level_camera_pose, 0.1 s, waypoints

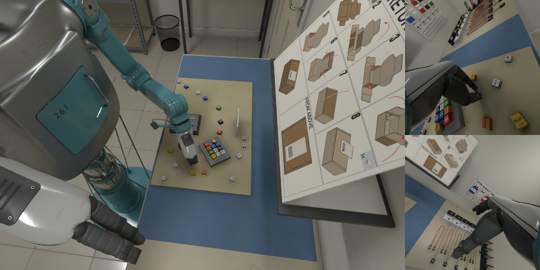R -142 289 69, 0 100 0, 95 0 -32, 96, tips 15 -12 123, 21 106 124, 4 106 125. L -74 792 423, 0 100 0, -47 -1 88, 2, tips 15 -33 124, 16 -56 126, 7 -44 68. Base. Camera 818, -3 83 56, 100 3 0
R465572267500600500595500468096t500500500i500500500m500500500 L481698356500600500453499588002t500500500i500500500m500500500 B500500500

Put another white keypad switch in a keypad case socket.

L481696357500600500453500588001t501492498i501508497m500500497 B499500500
